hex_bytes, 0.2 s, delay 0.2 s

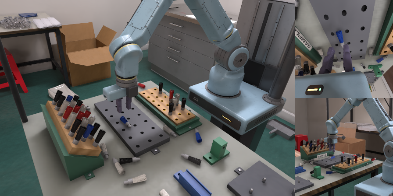R -57 419 610, 0 100 0, 81 0 59, 25. Base. Camera 1307, 2 53 85, 100 -3 0

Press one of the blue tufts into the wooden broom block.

81D7FC80C7FA6AC7FEA8C800800800
